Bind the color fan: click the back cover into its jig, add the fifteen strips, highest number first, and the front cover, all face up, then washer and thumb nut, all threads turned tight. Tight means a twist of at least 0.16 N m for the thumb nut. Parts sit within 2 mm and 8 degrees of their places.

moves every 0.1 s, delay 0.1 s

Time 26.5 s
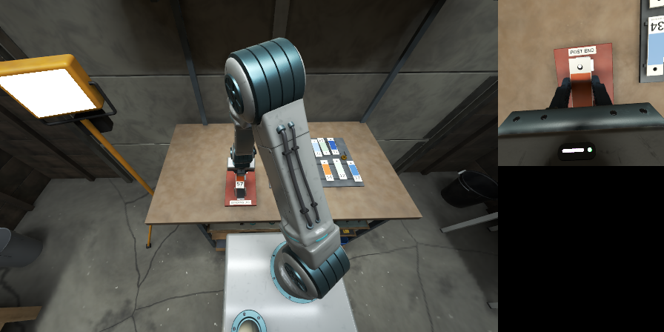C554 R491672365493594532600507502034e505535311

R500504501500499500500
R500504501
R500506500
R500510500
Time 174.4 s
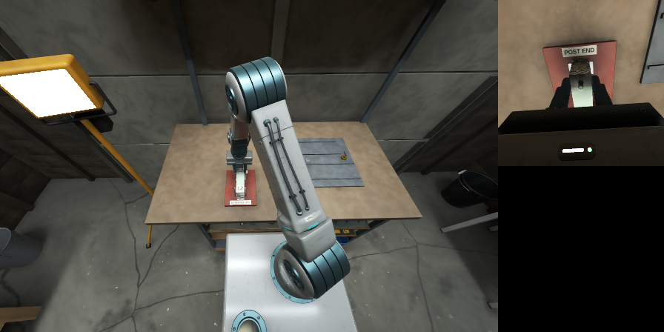C554 R490681370500600499600500501040e503547325

hold
hold
R500498500
R500493502
R501487504500498500500
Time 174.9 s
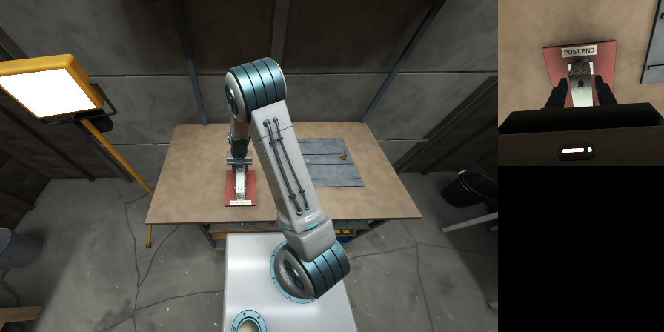C554 R490681370500600499600500501045e503547325

R505480509500491500500
R511478513501482500500
R519483517501470500500
R526491517501460500500
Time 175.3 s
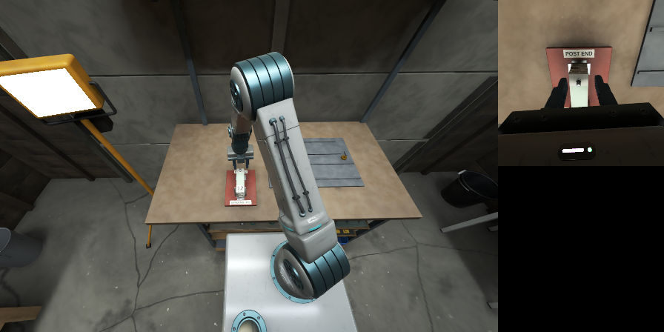C554 R493673374500600500598500518045e509543324

R529496518502455500500
R529498518502455501500
R529499518501455501500
R529501519501455501500
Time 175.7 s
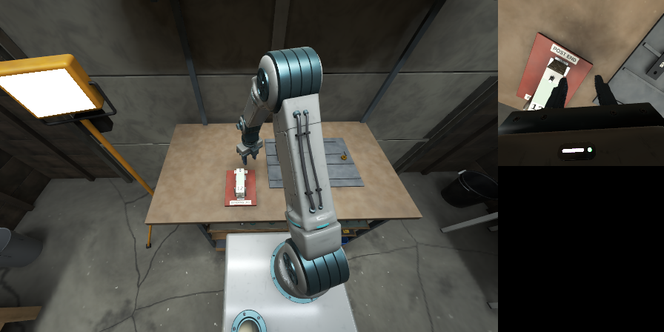C554 R504672381499600501570500571045e523544329

R529504519501454501500
R528507518501454501500
R527510518500455502500
R526511518500455502500
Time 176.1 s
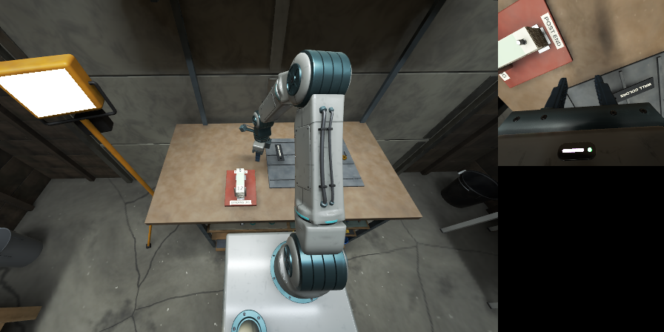C554 R516674389496600501514500599045e538549335

R526511518500455501500
R526511518500454501500
R526512519500454501500
R527512519499455501500
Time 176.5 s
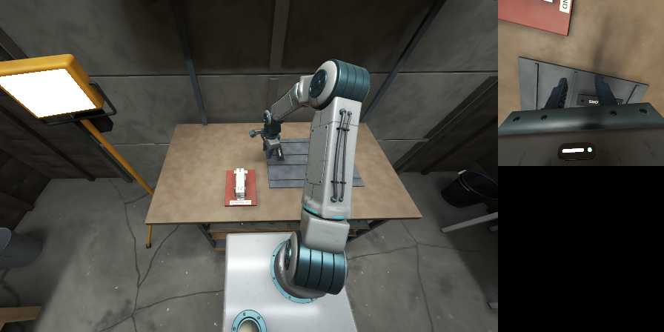C554 R525678395495600497460500592045e549555339

R527512518499455501500
R526512517499455501500
R526513518499455501500
R526513517499456500500
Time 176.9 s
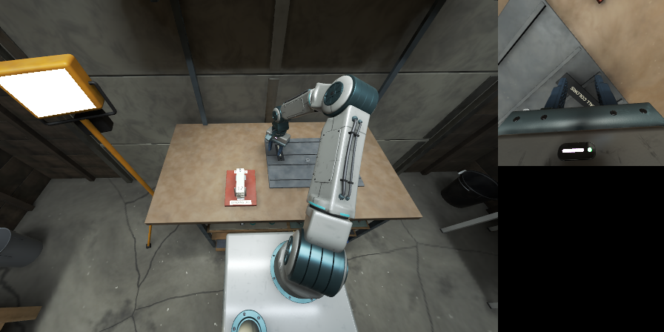C554 R537683403497600492410500543045e563569345

R521510514499463500500
R514506509499473500500
R506503505500485500500
hold
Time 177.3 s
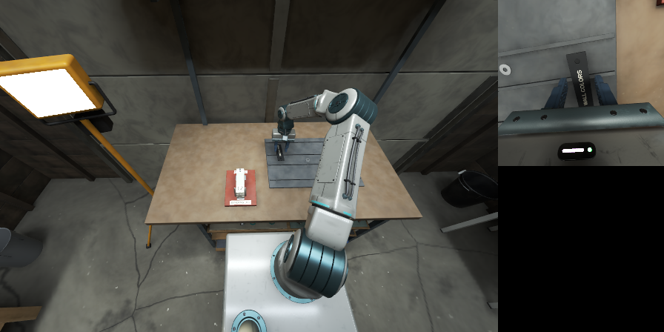C554 R544687408500599490400500498045e567577347

hold
hold
R500506491
R499512483500500500500
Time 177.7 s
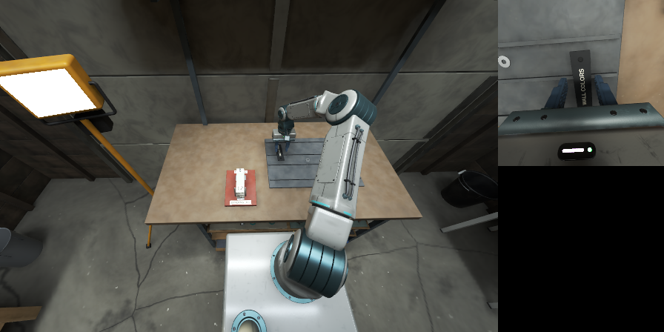C554 R544687408501600490400500496045e568576347

R500515480
R500513484
R501511489
R500508494
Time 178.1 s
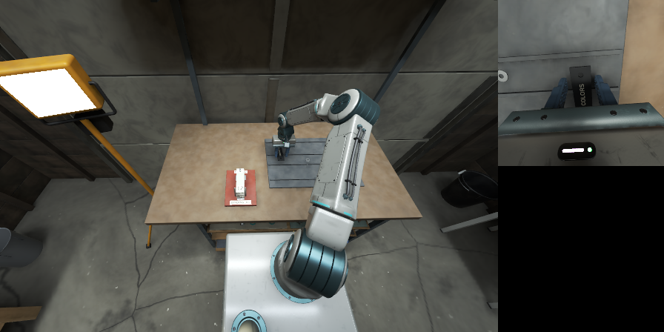C554 R544693401501600490400500496045e569575346

hold
R500502500
hold
hold
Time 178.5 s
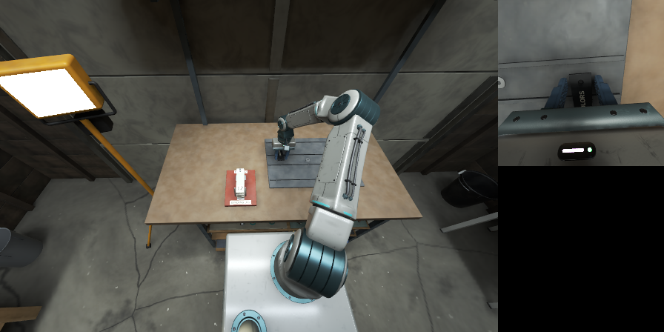C554 R544694400501600490400500496045e569576346

hold
R500500500500500500485
hold
hold
hold
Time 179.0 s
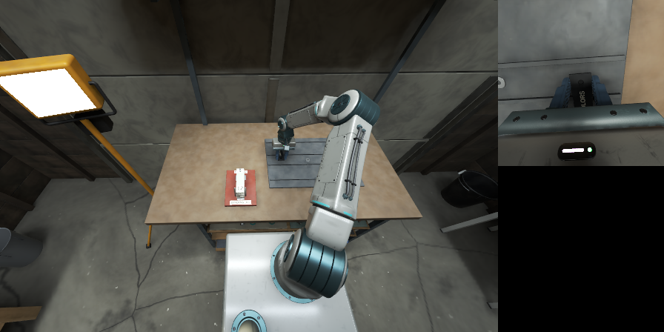C554 R544694400501600490400500496035e569576346

R500496499
R500489499500500500494
R500480500500505500500
R499473500501513500500
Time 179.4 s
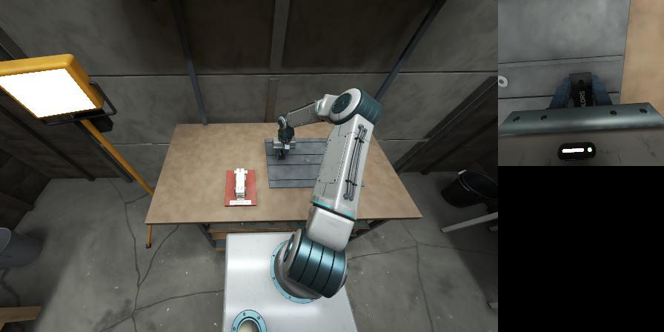C554 R544692400501600490400500496035e569575345

R498468500501524499500
R496467498502535499500
R490471495502542499500
R483478490502545498500
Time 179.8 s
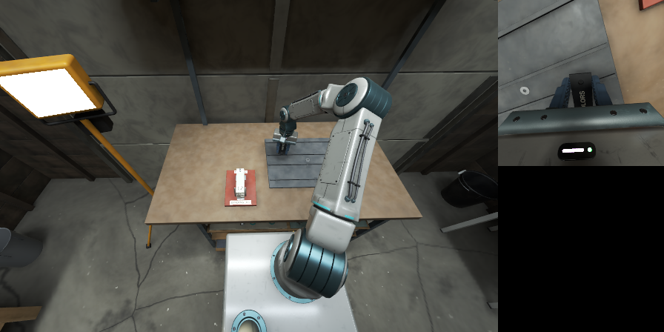C554 R543679400498600493406501534035e567565341

R476485485501545498500
R472490483501545498500
R472493482500545498500
R472494482500545498500
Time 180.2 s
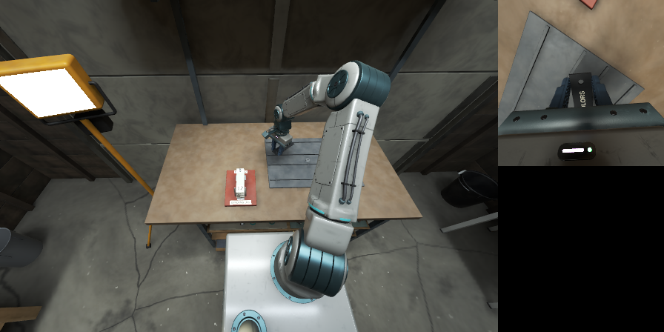C554 R532673393498600496451502587035e554552336

R473495482499545497500
R473495482499545497500e461484491
R472495482499546498500
R471496482499546498500
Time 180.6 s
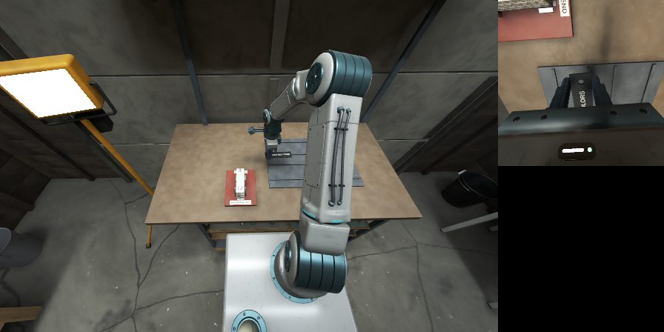C554 R521671386499600496512504599035e539546332

R472498481498545498500
R472500481497545498500
R472501481497545499500
R472502481497545499500
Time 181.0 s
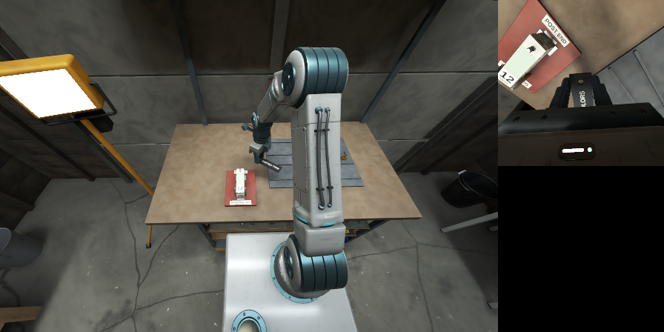C554 R510671379499600494568505573035e527543329

R472503481497545500500
R471503481497546500500
R471503482498541500500
R472503481498532500500
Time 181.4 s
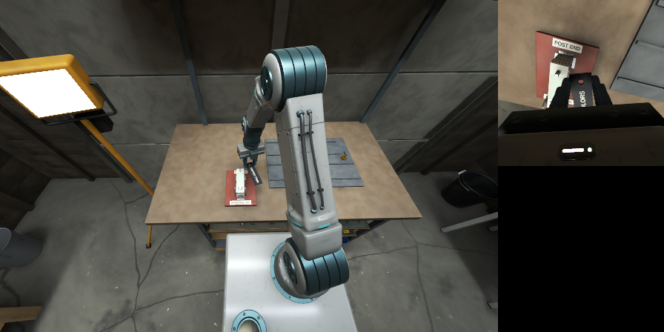C554 R499672371495600493598506520035e516542325

R475503483498520501500
R482502488499510501500
R489501493
R496500497500500500500
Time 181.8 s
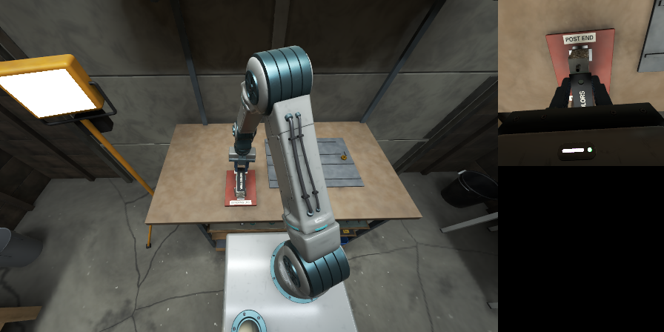C554 R491673366493599492600507501035e512542323

R499500499
hold
hold
R500501507
R499501512
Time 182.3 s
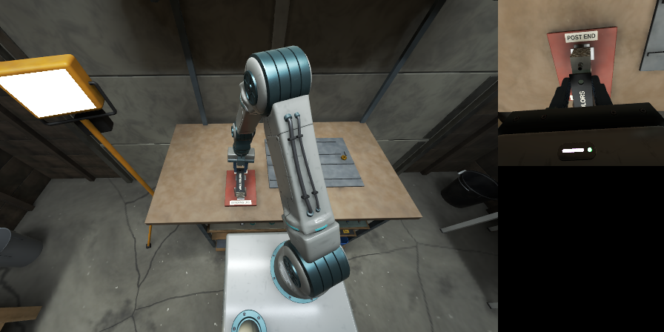C554 R490673367493599492600507501035e511542324

R500502513
R500503508501500500500
R500505504
R500506501
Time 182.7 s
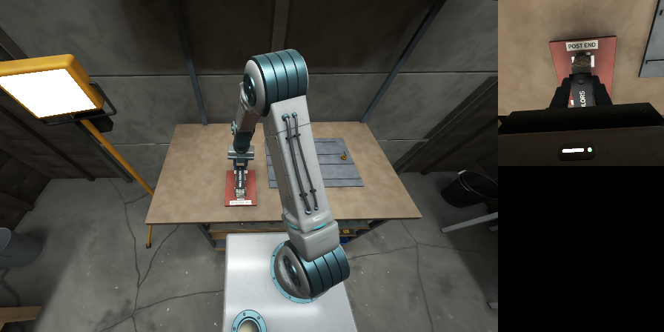C554 R490675370493600493600507501035e511544326

R500509500
R501510500
R500511500
R500509500500500499500
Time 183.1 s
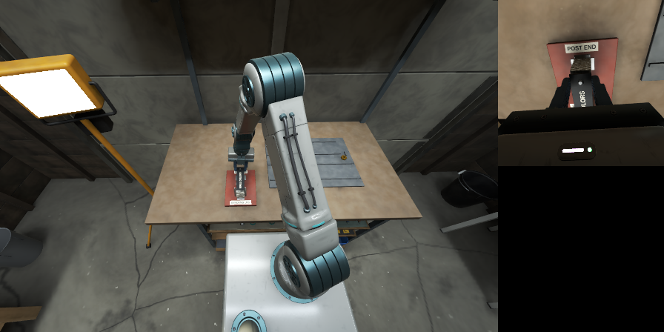C554 R490678370493600493600507501035e511546328

R500507500504500496500
R500505500507500493500
R500503499506500494500
hold
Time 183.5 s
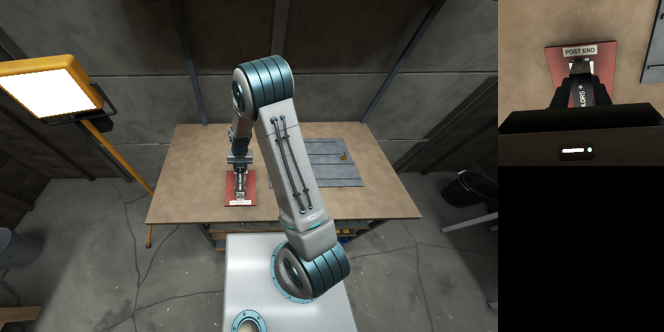C554 R490680371500600500600500502035e504547326

hold
R501502500500500500510
R501502500500500500507
R500500500
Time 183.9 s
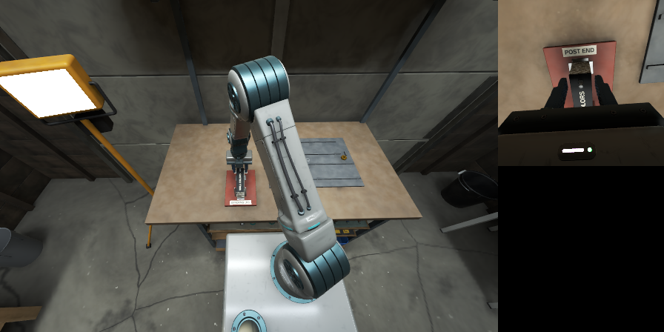C554 R490681370500600500600500502042e504547325

R500493502
R501487504
R510481508500502500500
R522479511500503500500
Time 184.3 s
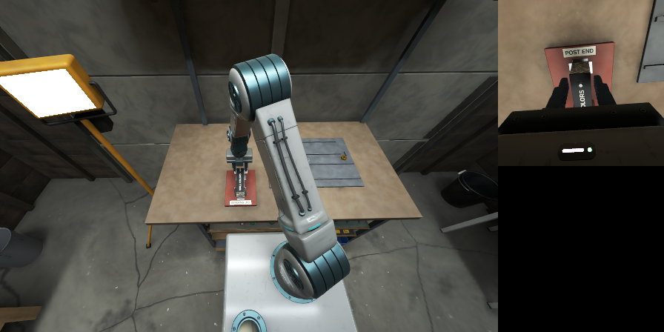C554 R492676372500600500600500501042e506545324

R538484513500505500500
R550492514500506500500
R557499514500507500500
R558503515500507500500
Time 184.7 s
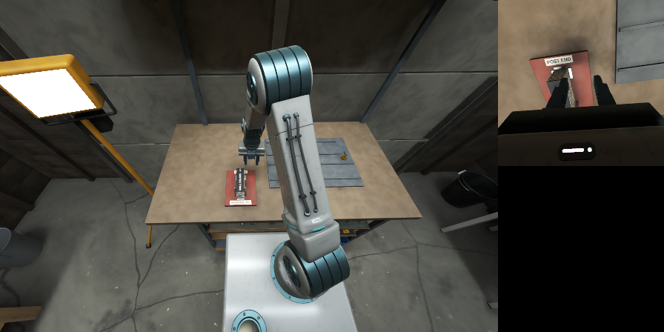C554 R509672377500600500600500493042e516542325

R557508516500507500500
R555511517500507500500
R555513518500507500500
R555513518500507500500
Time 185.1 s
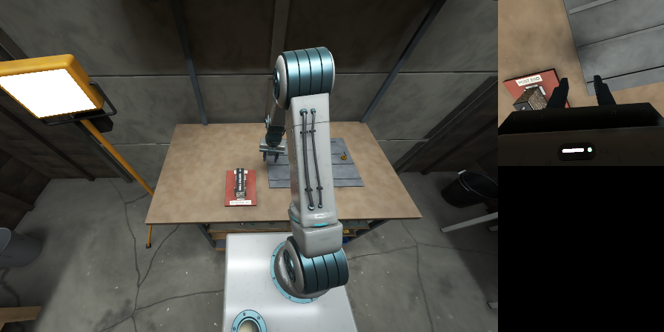C554 R529675383500600500599500484042e525544330

R555513518500507500500
R555512518500507500500
R555512518501507500500
R554513518501507500500
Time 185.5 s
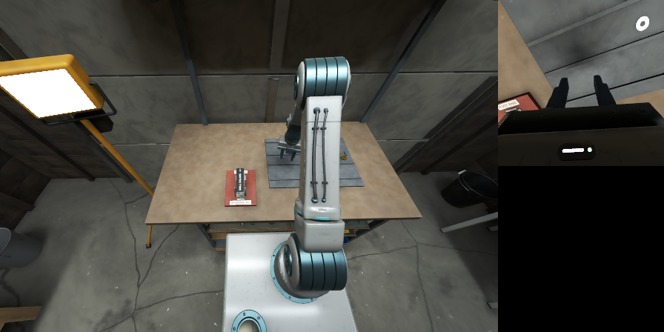C554 R554681391500600500596500474042e540553338

R554515518500507499500
R552516518500506499500
R545516515500505500500
R537514511501504500500
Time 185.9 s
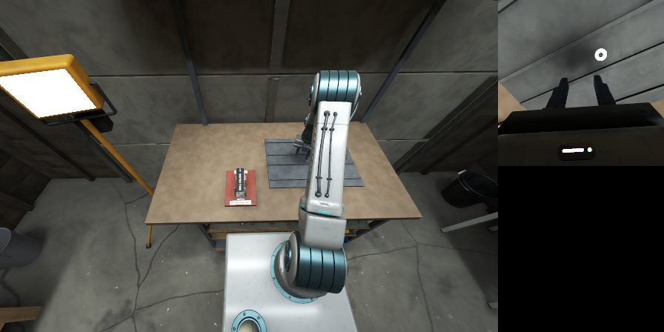C554 R575687397500600499594500466042e551562344

R525511508
R516507506
R507503503
hold
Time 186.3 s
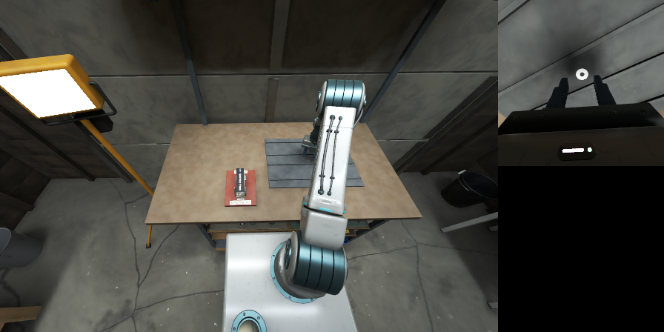C554 R582691400500600500593500464042e556567345

hold
hold
hold
R499507501
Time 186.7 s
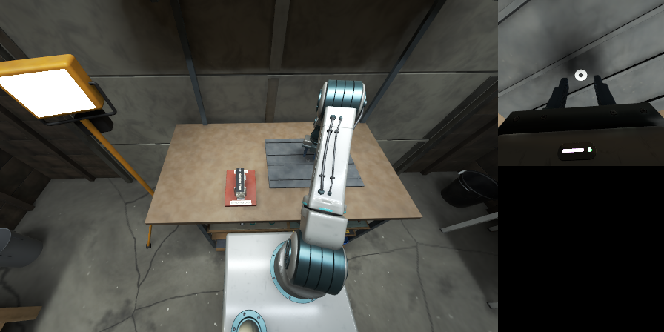C554 R582691400500600500593500464042e556567345

R498513501
R498516501
R499513501
R500510500
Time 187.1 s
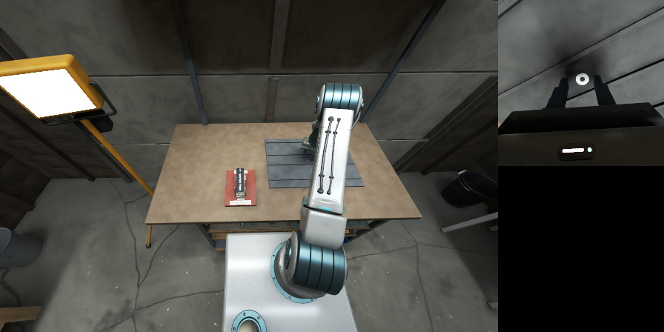C554 R582696400500600500593500464042e556570347

R500508500
hold
hold
R500503500500500500476
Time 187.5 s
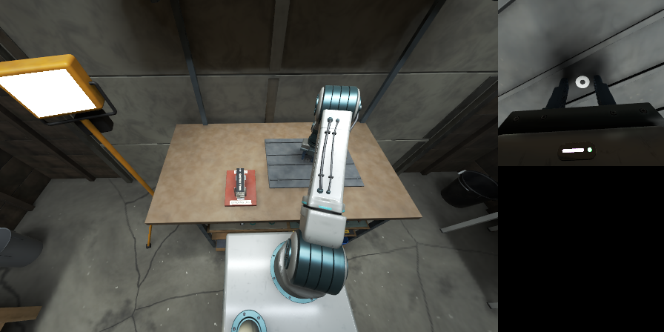C554 R582697400501600500593499464042e557572348

hold
hold
hold
hold
hold
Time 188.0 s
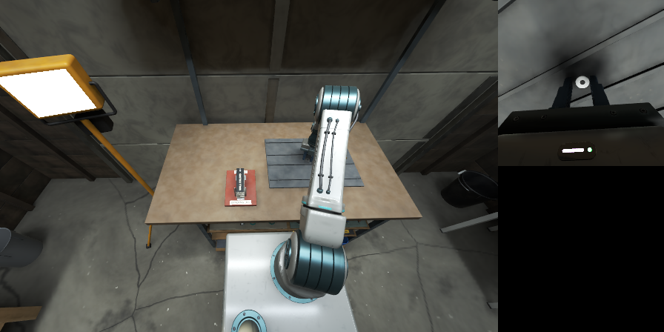C554 R582697400501600500593500464022e556572348

R499502499
R499496499
R499488499500500501495
R495476498500499501500
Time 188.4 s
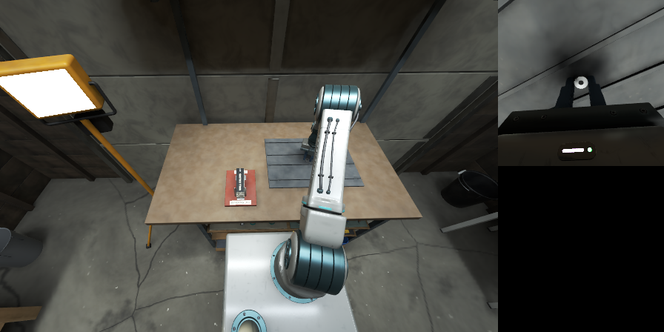C554 R582696400500600500593500464022e556571348

R487468495500498500500
R472470490500496500500
R460478485500494500500e472472487
R452484481499493500500e469475487
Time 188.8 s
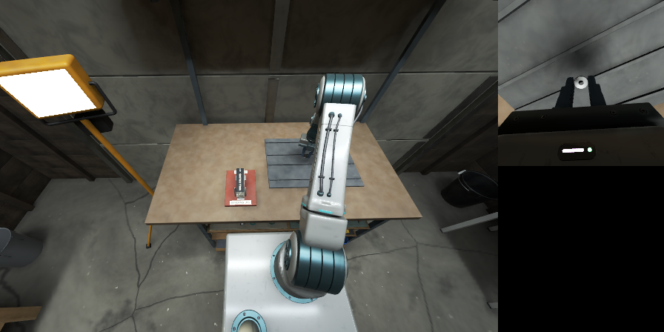C554 R572684397500600501595500469022e550559342

R450486481499494500500
R451487481500494500500
R452487481500494500500
R451487481500494500500
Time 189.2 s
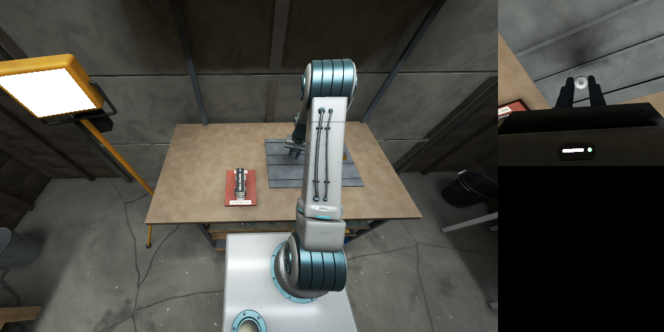C554 R552679389500600501597500477022e538550336

R450487481499494500500
R450488481499494500500
R451488481500493500500
R451488480500493500500
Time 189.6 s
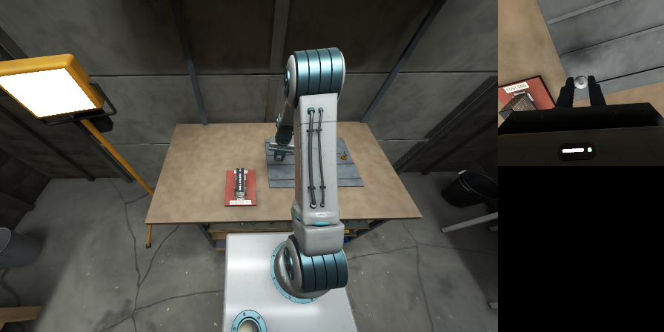C554 R532674382500600500599500486022e527543329

R451489480500494500500
R450493481499494500500
R450498481499494500500
R450503480500494500500
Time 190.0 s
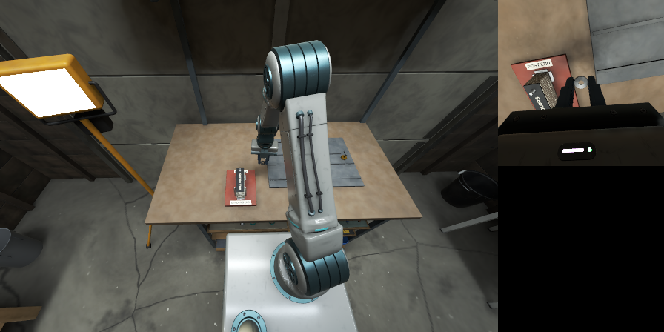C554 R512671374501600500600499494022e517540323

R451504481500494501500
R455504483500495501500
R463504486500496500500
R474503489500498500500
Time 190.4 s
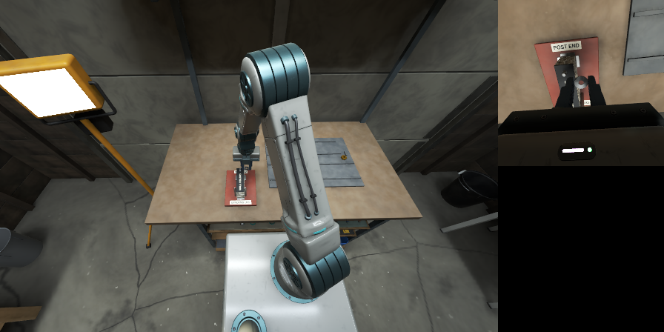C554 R494672367500600500600500501022e508540319

R483502493
R493501497
hold
R500500500
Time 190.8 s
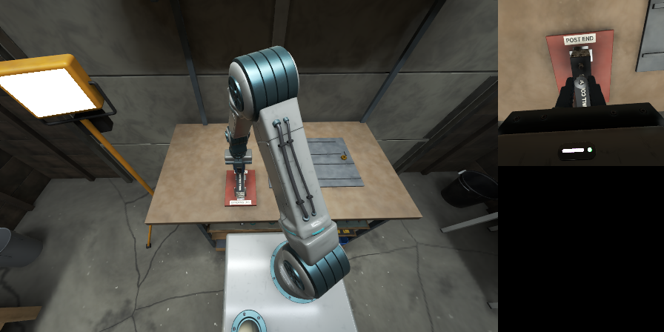C554 R490673365500600500600500502022e505541319

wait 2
R501501508
R502502515
R502503516
R501504510
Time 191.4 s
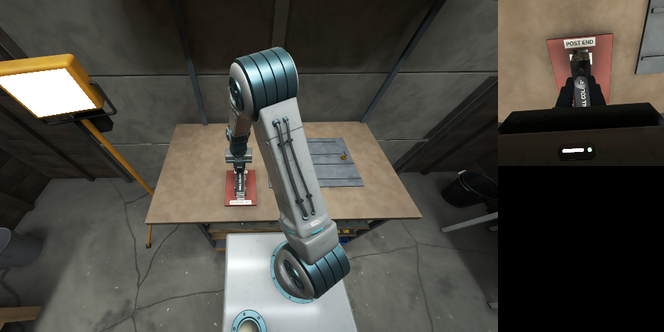C554 R490673368500600500600500502022e506542320

R500504504
R500506501
R500508500
R500511500
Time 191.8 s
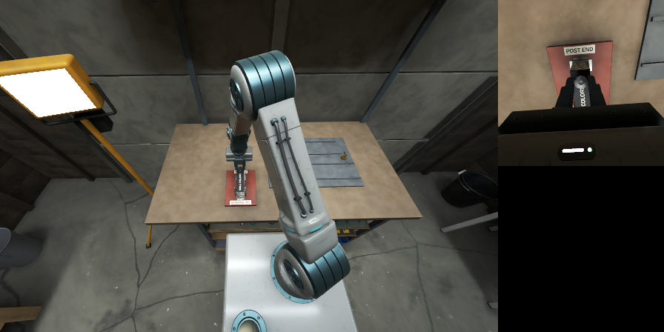C554 R490675371500600500600500502022e505544322

R500510500
R500507500
hold
hold
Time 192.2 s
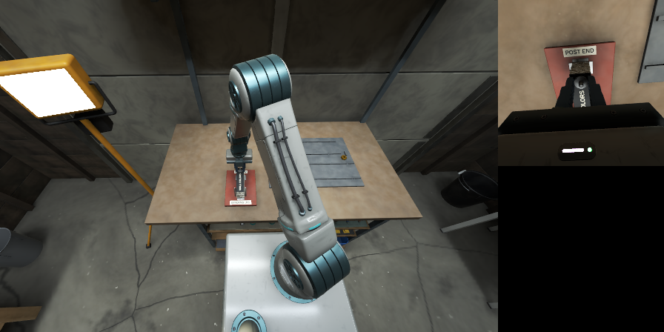C554 R490679371500600500600500502022e505546325

R500500500500500500522
hold
hold
hold
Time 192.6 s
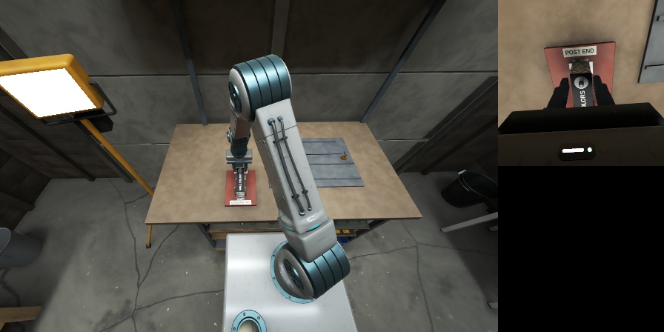C554 R490679371500600500600500502044e504546325

R500499500
R500494502
R503487504
R513483507
